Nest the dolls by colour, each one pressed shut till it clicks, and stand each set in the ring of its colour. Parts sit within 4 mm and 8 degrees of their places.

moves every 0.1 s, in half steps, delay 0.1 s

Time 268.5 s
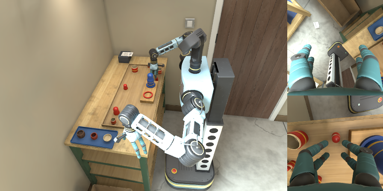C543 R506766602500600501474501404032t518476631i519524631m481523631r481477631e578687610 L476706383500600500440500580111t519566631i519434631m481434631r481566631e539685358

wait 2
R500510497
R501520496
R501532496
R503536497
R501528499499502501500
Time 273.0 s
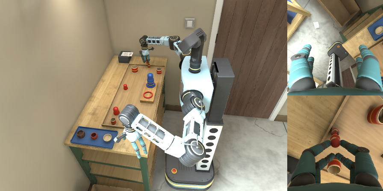C543 R486760652500600500537500407018t518483631i519518631m481508628r481492628e550694610 L476706384500600500440500580111t519566631i519434631m481434631r481566631e539685358

R517512506t500530483i500456469m500470477r500530477
R513516504r500528478
R507522502t500521488i500470477m500470477r500530477
R503528500
R501524499t500496505i500505505m500504505r500496505
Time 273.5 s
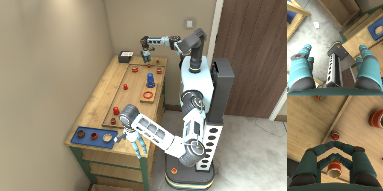C543 R489763653500600500537500407000t518494627i519503626m481505626r481495626e550695610 L476706384500600500440500580111t519566631i519434631m481434631r481566631e539685358

Rt500497505
Rt500499503i500503504m500502504r500497504
Rt500504500i500498501m500498501r500502501
Rm500496500r500504500
Rt500513494i500481490m500481490r500519490
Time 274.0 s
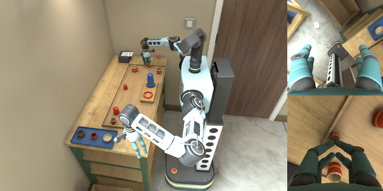C543 R489766653500600500537500407000t518493631i519508631m481508631r481492631e550696610 L476706384500600500440500580111t519566631i519434631m481434631r481566631e539685358

Rt500520488i500471480m500470480r500530480
Rt500514493i500479488m500479488r500521488
Rt500506497i500490495m500490495r500510495
Rt500501500i500498499m500498499r500502499
Rt500501499m500498498
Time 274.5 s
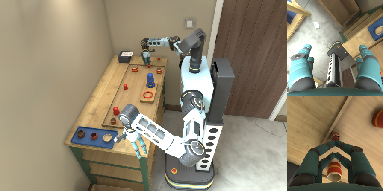C543 R489766653500600500537500407000t518495630i519506630m481505631r481495631e550696610 L476706384500600500440500580111t519566631i519434631m481434631r481566631e539685358

Rt500501499
Ri500497498r500503498
hold
hold
hold
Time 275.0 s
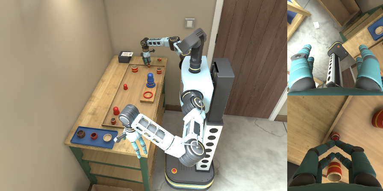C543 R489766653500600500537500407000t518494630i519507630m481507630r481494630e550696610 L476706384500600500440500580111t519566631i519434631m481434631r481566631e539685358

hold
hold
hold
hold
hold
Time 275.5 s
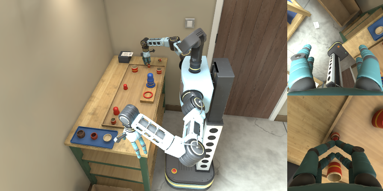C543 R489766653500600500537500407000t518494630i519507630m481507630r481493630e550696610 L476706384500600500440500580111t519566631i519434631m481434631r481566631e539685358

R501486499
R506472497500498500500t500497500i500501500m500501500r500498500
R521460490500494500500t500486501i500513501m500513501r500487501
R540456484500488500500t500476501i500523501m500524501r500476501
R558468477500480500500t500478501i500523501m500524501r500477501
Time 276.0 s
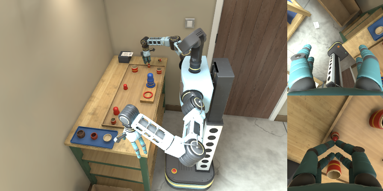C543 R489764653500600500538500407000t518492630i519508630m481507630r481492630e552694610 L476706384500600500440500580111t519566631i519434631m481434631r481566631e539685358

R567482474500476500500m500516500
R560494475497478500500
R546498481497484500500i500502500m500502500r500498500
R527498488
Rt500501500
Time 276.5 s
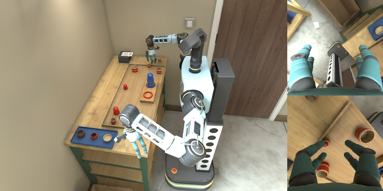C543 R500759648500600501550501413047t518468632i519532631m481532631r481468631e567690611 L476706384500600500440500580111t519566631i519434631m481434631r481566631e539685358

R506500497500498500500m500499500
hold
hold
B500499500
B499491500
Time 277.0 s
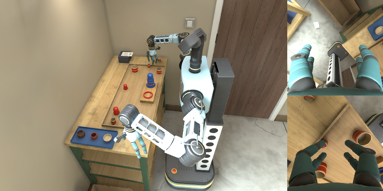C543 R503759647500600500553500415046t518469632i519532631m481531631r481468632e569689611 L476706384500600500440500580111t519566631i519434631m481434631r481566631e539685358

B498477500
B497465501
B497463501
B497472500
B499487500
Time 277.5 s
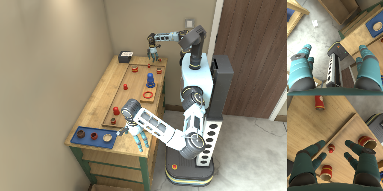C543 R504758656500600500553500415046t518469632i519532631m481531631r481468632e571689623 L478706392500600500440500580111t519566631i519434631m481434631r481566631e541685370

hold
hold
hold
hold
hold
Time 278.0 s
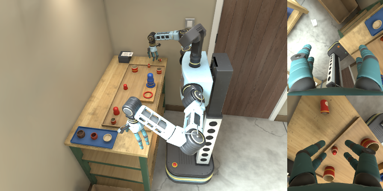C543 R504758660500600501553501415046t518469632i519532631m481531631r481468632e571689626 L478707396501600501440500580111t519566631i519434631m481434631r481566631e542685373

hold
hold
hold
R514502509500498500500
R526510527500496500500
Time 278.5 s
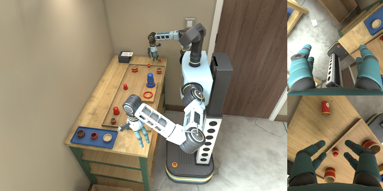C543 R505759662500600500553500415046t518469632i519532631m481531631r481468632e571689626 L479706398500600500440500580111t519566631i519434631m481434631r481566631e542685373

R544520546500492500500
R553526558500490500500
R557532559500488500500
R553534555501490501500
R539532540503492500500
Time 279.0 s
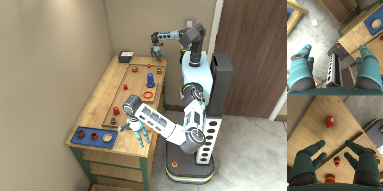C543 R513763671500600499558499418046t518469632i519532631m481531631r481468632e572689626 L479706398500600500440500580111t519566631i519434631m481434631r481566631e542685373

R526528527
R513520513
R507510504500498500500
hold
R501500499
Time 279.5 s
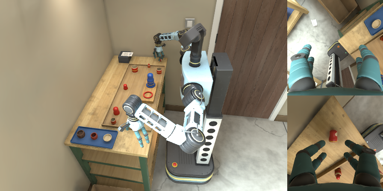C543 R519769677500600500561500420046t518469632i519532631m481531631r481468632e571690626 L479706398500600500440500580111t519566631i519434631m481434631r481566631e542685373

hold
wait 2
R506506506500504500500t500504500i500496500m500496500r500505500
R508514514500508500500t500509498i500487497m500487497r500513497
R508524517500510500500t500503500i500496500m500496500r500504500
R508528514500510500500
